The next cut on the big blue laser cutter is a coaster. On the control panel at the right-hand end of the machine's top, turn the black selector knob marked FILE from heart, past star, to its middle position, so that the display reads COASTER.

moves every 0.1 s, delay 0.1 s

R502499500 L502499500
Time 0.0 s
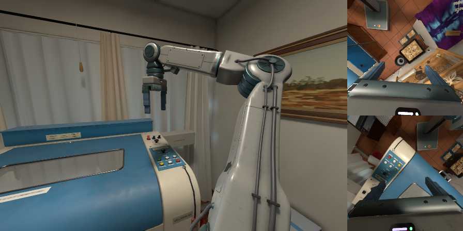C509 R482515372500600500461500408110e560488336 L351516123500600500461500408110e437489118

R502504505
R502512514500500499460
R503522526500500498460
R504532537501500498469
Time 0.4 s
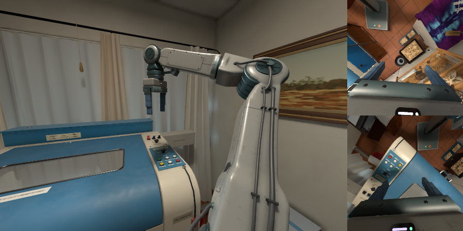C509 R482517374501600500461500408081e560489337 L351516123500600500461500408110e437489119

R504539544501500497500 L501498501
R504543546501500497500
R505544546501500497500
R505545544501500497500
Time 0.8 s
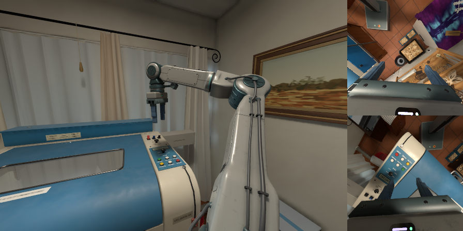C509 R482530388504600501461502408060e560497348 L351516123500600500461500408110e437489118

R505546541502500497500
R504548539502500497500
R504550536502500497500
R503553533501500497500
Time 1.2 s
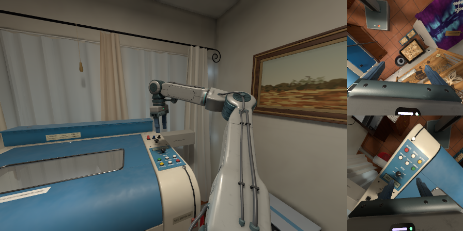C509 R483546402507600502461505408060e559509360 L351516123500600500461500408110e437489118

R503553527501500496500
R503550519501500496500
R502544511
R502537504502500498500
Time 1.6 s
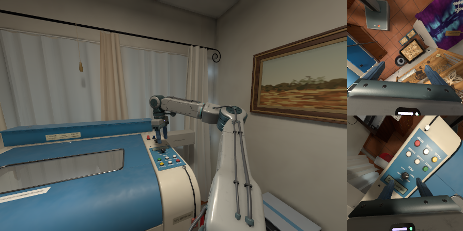C509 R484566411512599503461507408060e558526370 L351516123500600500461500408110e437489118

R502530500
R502524498501500499500
R501518499
R501513499
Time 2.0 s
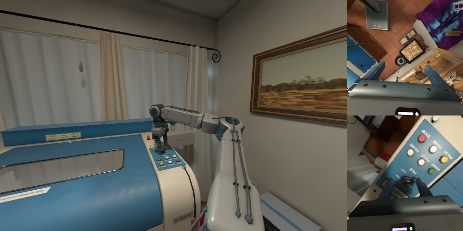C509 R484575412513599504461509408060e559537374 L352516123500600500461500408110e437489118

R501508499
R501504499
hold
hold
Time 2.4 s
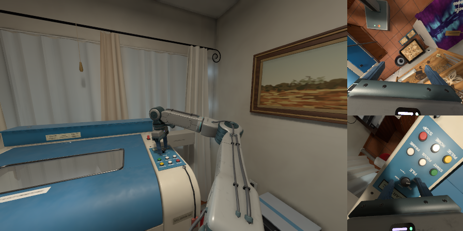C509 R484577412513599504461509408060e559540375 L351516123500600500461500408110e437489118

R501499498
hold
R501499498500500500476
R502498498
R502497498500500500461
hold
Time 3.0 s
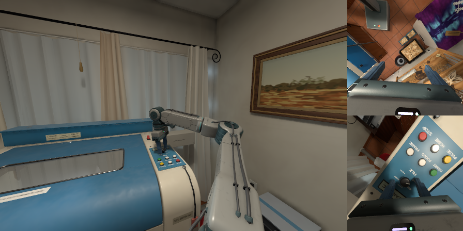C509 R484577411513599504461509408044e559540375 L351516123500600500461500408110e437489118

hold
hold
R502498499500502500500
R502498499502510500492
R502498499503522501500
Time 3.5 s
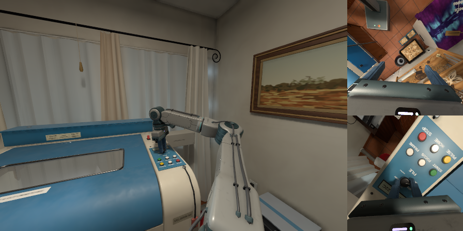C509 R484577411513599503459509409028e559540375 L351516123500600500461500408110e437489118

R502498499505537501500
R502498499507549502500
R502498499508557502500
R502498499509560502500
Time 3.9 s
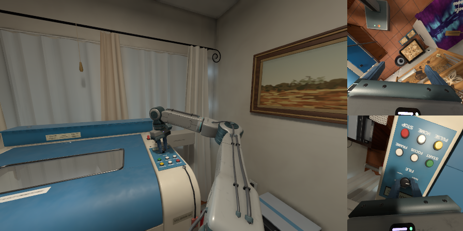C509 R484577411513599503421512440028e559541375 L352516123500600500461500408110e438489118

R501498498509560501500
R501498498509560501500
R501498498508561502500
R501498498508561502500
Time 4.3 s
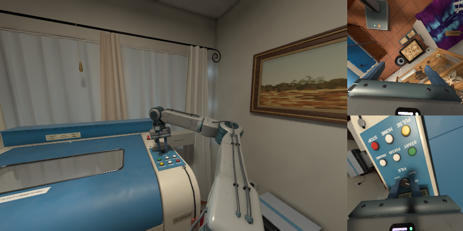C509 R484577411514599504401513506027e559540375 L351516123500600500461500408110e437489118

R501498498508561503500
R501498498509559503500
R501498499508550503500
R500498499506539502500
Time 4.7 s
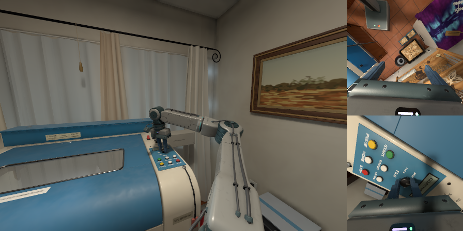C509 R485577411514599504426508567028e559540375 L352516123500600500461500408110e437489118

R500498499504524502500
hold
hold
hold
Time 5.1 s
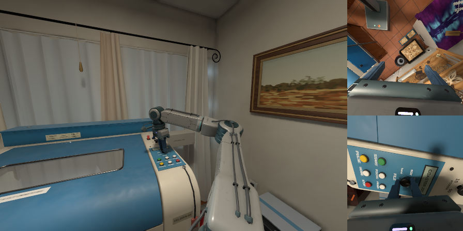C509 R484577411514599504441505581028e559539375 L351516123500600500461500408110e437489118

hold
R500499499501500501517
hold
hold
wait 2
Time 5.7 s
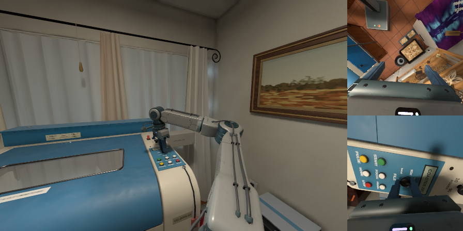C509 R484577411514599504442505581029e559540375 L351516123500600500461500408110e437489118

hold
R501498499500500500540
R502492499500500500540
R502481499500500500540
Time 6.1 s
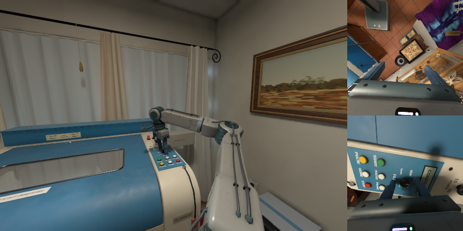C509 R484577411514599504441505581076e559539375 L351516123500600500461500408110e437489118

R501465499500500500525
R501449498
R501438498
R500434497
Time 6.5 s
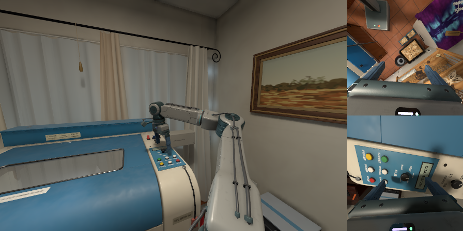C509 R484568411514599504442505581110e558528371 L351516123500600500461500408110e437489117

R500439498
R500448499
R501463499
R501479500
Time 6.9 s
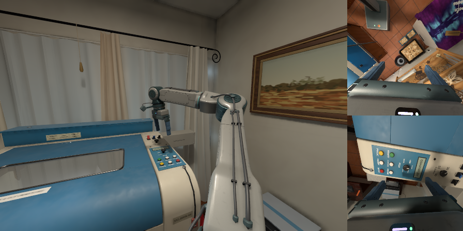C509 R484546411514599504442505581110e552507362 L351516123500600500461500408110e437489118

hold
hold
hold
hold
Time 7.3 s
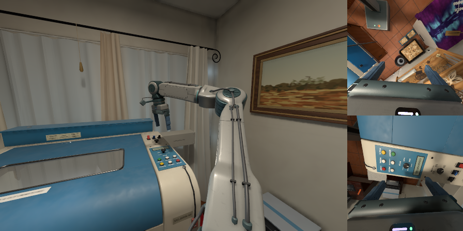C509 R484543411514599504441505581110e551506360 L351516123500600500461500408110e437489118

hold
hold
R502498498
R503498498
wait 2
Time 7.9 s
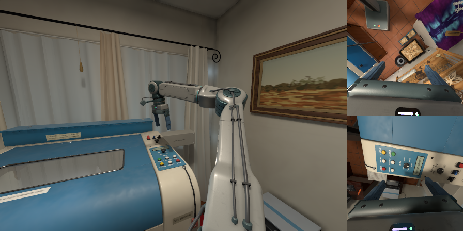C509 R485543411514599504441505581110e552506360 L351516123500600500461500408110e437489118

hold
hold
hold
hold
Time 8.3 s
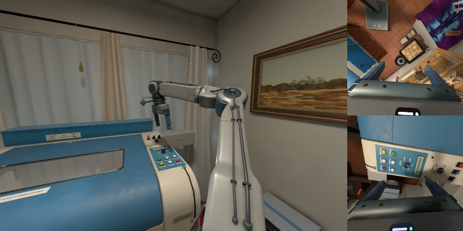C509 R485543411514599504441505581110e552506360 L351516123500600500461500408110e437489118

hold
hold
hold
hold
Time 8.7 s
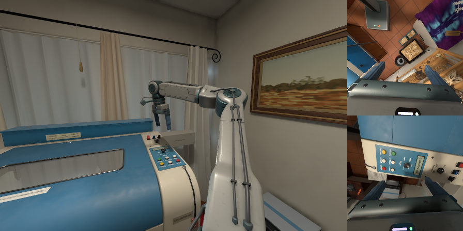C509 R485543411514599504441505581110e552506360 L351516123500600500461500408110e437489118

done
